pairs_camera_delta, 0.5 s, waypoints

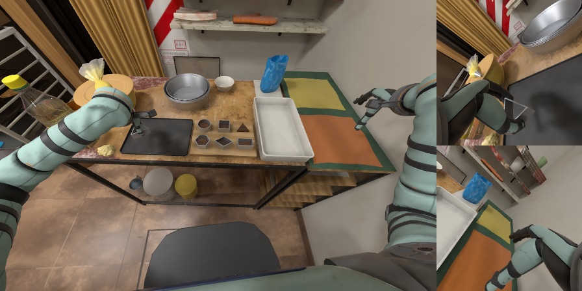R 421 -96 437, 5 42 91, 37 -85 37, 81, tips 13 -10 103, 18 89 104, 3 90 105. L -288 -64 532, -2 56 83, 50 73 -47, 40, tips 13 -13 104, 18 -65 105, 3 -66 105. Base. Camera 497, 2 -56 -83

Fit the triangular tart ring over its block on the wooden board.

R: position x=+1 y=+0 z=+1 rotation rx=+0.0 ry=-0.1 rz=+0.0 thumb thumb_x=+0 thumb_y=+0 thumb_z=+0 index index_x=+0 index_y=+0 index_z=+0 | L: position x=+190 y=-24 z=+17 rotation rx=-0.4 ry=+8.4 rz=+12.4 grip=-15 thumb thumb_x=+1 thumb_y=-11 thumb_z=-2 index index_x=-1 index_y=+7 index_z=-1 middle middle_x=+1 middle_y=+5 middle_z=-1 | base forward=+0 left=+0 turn_left=+0.0
